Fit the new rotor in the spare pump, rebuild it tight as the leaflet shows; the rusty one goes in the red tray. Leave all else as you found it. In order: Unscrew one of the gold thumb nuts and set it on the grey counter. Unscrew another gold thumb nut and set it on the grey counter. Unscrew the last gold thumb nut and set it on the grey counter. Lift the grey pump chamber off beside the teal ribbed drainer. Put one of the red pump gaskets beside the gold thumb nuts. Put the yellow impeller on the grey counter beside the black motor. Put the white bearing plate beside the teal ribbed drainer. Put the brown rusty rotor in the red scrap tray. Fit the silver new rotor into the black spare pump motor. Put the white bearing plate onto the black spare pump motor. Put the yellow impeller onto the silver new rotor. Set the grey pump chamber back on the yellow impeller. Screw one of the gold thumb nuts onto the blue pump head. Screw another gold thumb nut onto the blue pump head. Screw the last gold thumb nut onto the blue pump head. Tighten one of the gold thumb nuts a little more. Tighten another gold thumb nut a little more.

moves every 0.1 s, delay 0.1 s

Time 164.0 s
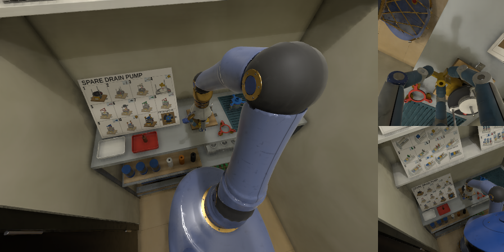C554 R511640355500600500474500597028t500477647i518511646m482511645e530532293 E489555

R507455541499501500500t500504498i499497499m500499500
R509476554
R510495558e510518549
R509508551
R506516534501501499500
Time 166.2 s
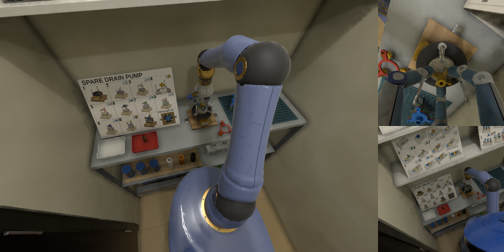C554 R515641385501600500475501597028t500477646i519511646m482511646e533542315 E489555

R500505500
R500506500
R500506500
R500506500
R500505500
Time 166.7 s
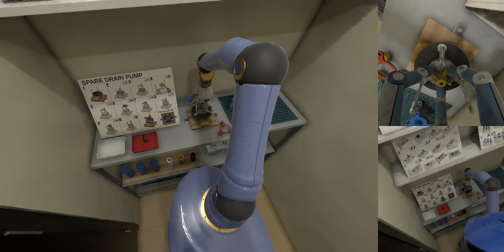C554 R515644385501600500475500597028t500477646i519511646m482511646e533542316 E489555

R500504500
R500500500
hold
hold
hold
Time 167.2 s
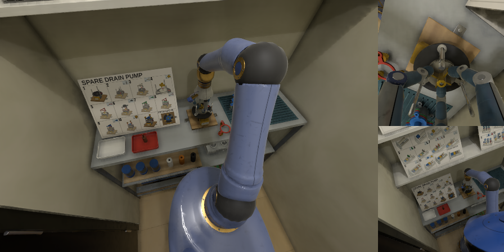C554 R515644385501600500475500597028t500477646i519511646m482511646e533543317 E489555

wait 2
Ri500497500m500497500
R500500500500500501500t500502499i500499500m500499500
Rt500499500i500500499m500500499
Ri501500500m499501500
R500498500t500498500i502501500m498501500
R500491500t500498500i502501500m497501500
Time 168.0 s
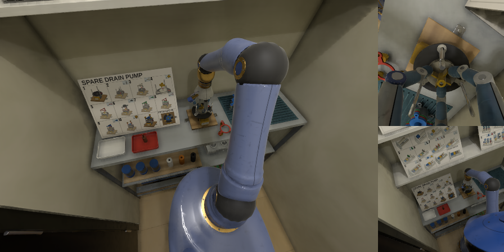C554 R515644385500600500475500597030t500476646i519512646m482511645e533543317 E489555

R500482500t500497500i503502500m496502500
R500475499t500491500i508505500m491505500
R501472500t500486500i513507501m487508501
R501471500t500487500i513507501m487507501
R502473499
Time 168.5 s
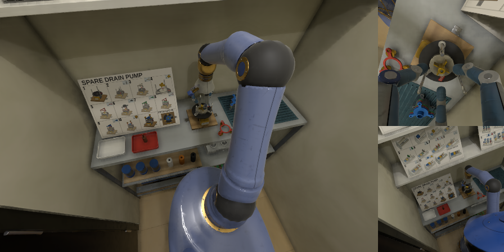C554 R515633385500600500475500597052t500464646i529517646m471517646e533540313 E489555

R512478492500500500500
R525484483
R539491472
R547498467
R550509465
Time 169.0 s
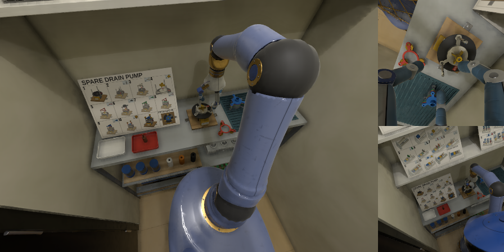C554 R527625376500600500475499597065t500459646i535521647m465520646e535535303 E489555

R545522468
R535539475
R524552483
R513555490
R506551495
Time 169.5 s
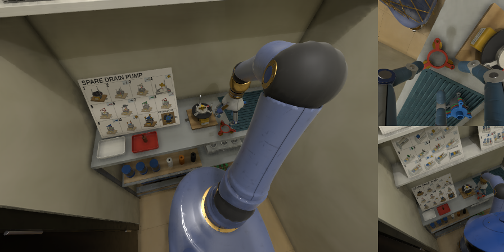C554 R546643363499600500475500597066t500459646i535520647m465520646e539533297 E489555

R502537498
R500522500
R499509499
hold
hold
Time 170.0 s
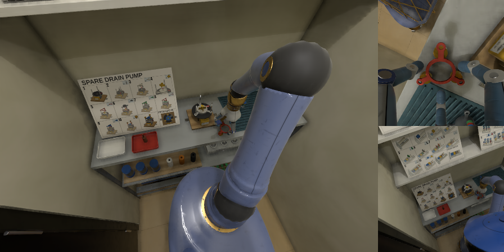C554 R546657362499600500475500597066t500459646i535520647m465520646e542537306 E489555

hold
R500506501
R499513500500501500500
R499517500
R500515500
R500510500
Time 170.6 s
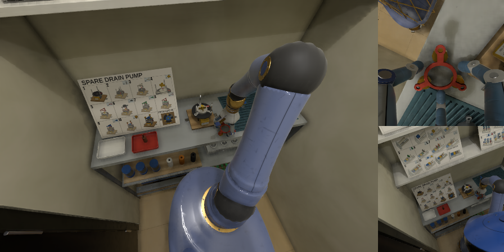C554 R546661363500600500476500597066t500459646i535520647m465520646e543539309 E489555

hold
hold
hold
Rt500505500i496497500m504498500
hold
Ri496497500m504498500
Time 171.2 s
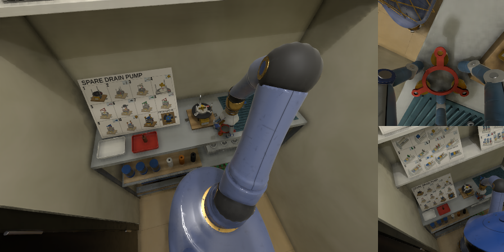C554 R546664363500600500476500597065t500460646i535520647m465520646e543540310 E489555

Rt500505500i495498500m504498500
Rt500505500i496498500m504498500
Rt500501500i498499500m501499500
Rt500501500i498499500m502499500
Rt500501500
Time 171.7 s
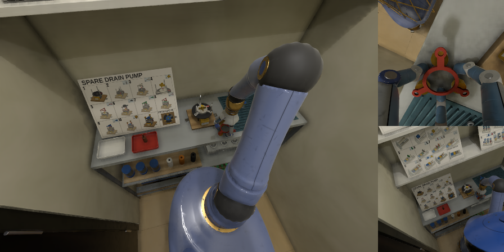C554 R546664363500600500476500597050t500467646i529517647m471517646e543540310 E489555

hold
Rm501499500
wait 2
R500494500
R500487500
R500477500
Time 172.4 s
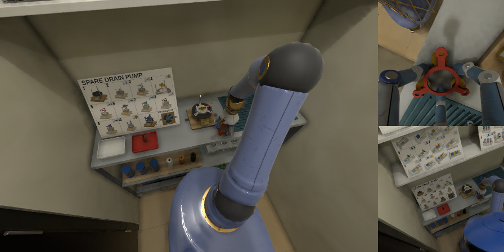C554 R546662363500600500476500597048t500468646i527516647m472516646e543539310 E489555

R500468501
R497456503
R494447505
R486442510
R479446516
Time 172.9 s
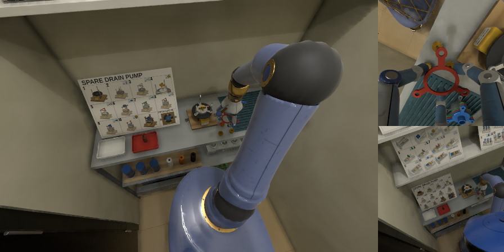C554 R544641364500600500476500597048t500468646i527516647m472516646e539534299 E489555

R468459525500499500500
R460475531
R454490535
R453499535
R460507529
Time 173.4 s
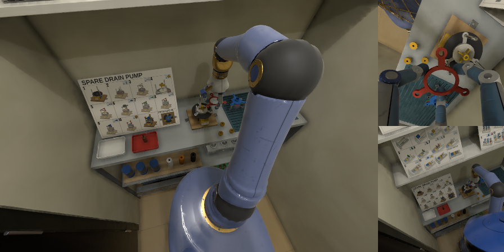C554 R526626378500600500475500597048t500468646i527516647m472516646e535535301 E489555

R471511521e498512525
R485515511
R495517504
R499512500
hold
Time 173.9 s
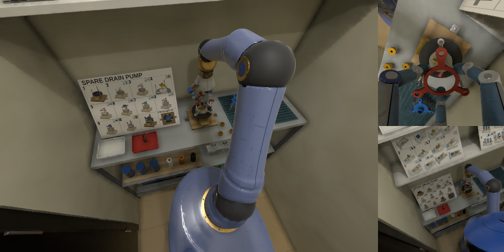C554 R515632385500600500475500597048t500468646i527516647m472516646e533540313 E489555

hold
hold
R500501499
R500502498
R500503498
R500505499
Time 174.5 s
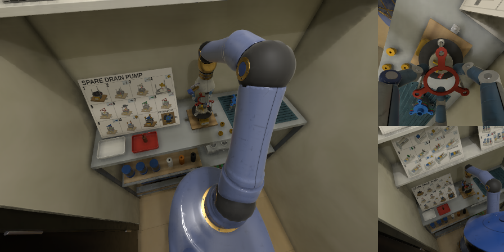C554 R515633385500600501475499597048t500468646i527516647m472516646e533540312 E489555

R500507500
R500508500
R500510501
R500512501
R500514501
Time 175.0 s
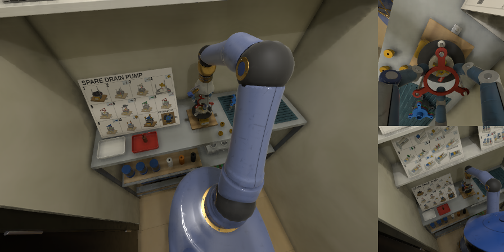C554 R515637385500600500475500597048t500468646i527516647m472516646e533541314 E489555

R500514500
R500514500
R500513500500500500500
R500508500
R500503500
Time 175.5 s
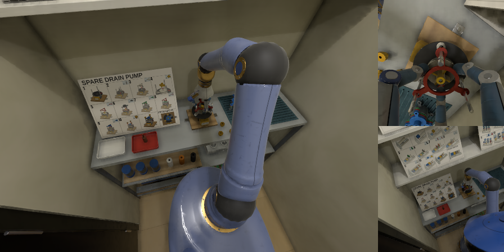C554 R515644385500600500475500597048t500468646i527516647m472516646e533543317 E489555

hold
hold
R500501500t500494500i505503500m495503500
R500503500t500489500i509505500m491505500
R500504500i509505500
R500503500
